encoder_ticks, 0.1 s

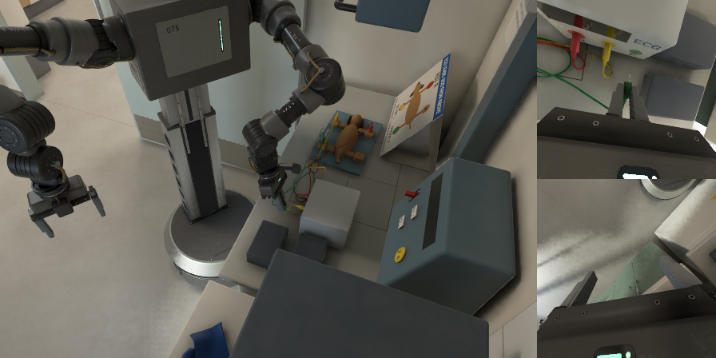R joints -37 125 18 117 -56 15 138, 419 -474 1129, 0 0 -100, 0 100 0, 110. L joints 81 1 -118 95 -73 -31 46, 500 74 915, 36 14 -92, 60 -79 12, 12. Torso joints 879. Base. Camera 1101 -346 1873, -56 35 -75, 52 86 1
1631,3475,2252,3376,1407,2213,3619,110,2971,2055,707,3125,1212,1691,2574,12,879,0,0,2048

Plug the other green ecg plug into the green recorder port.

1630,3476,2253,3376,1408,2214,3619,110,2964,2063,702,3098,1236,1690,2537,0,879,0,0,2048
